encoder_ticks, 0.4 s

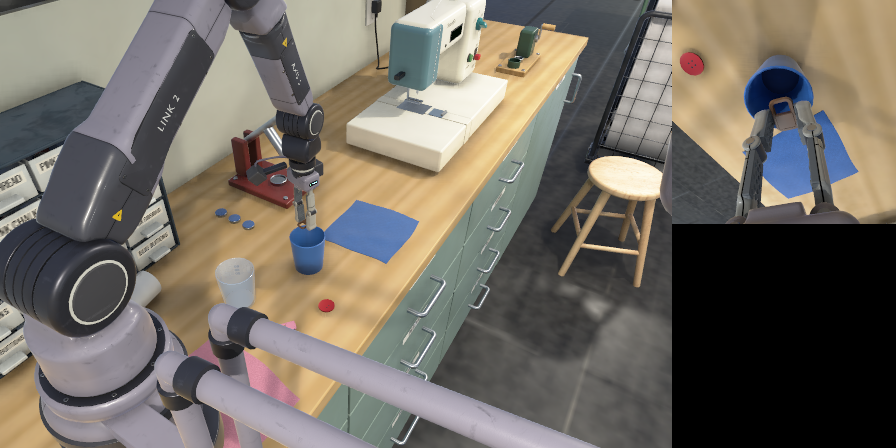R joints -4 48 109 0 24 20, 425 31 117, -1 0 -100, 26 96 0, 19. Camera -144 -407 684, 65 42 -63, 54 -84 0
2000,2590,3283,2048,2324,2270,19

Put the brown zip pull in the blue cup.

2006,2649,3279,2047,2268,2264,16
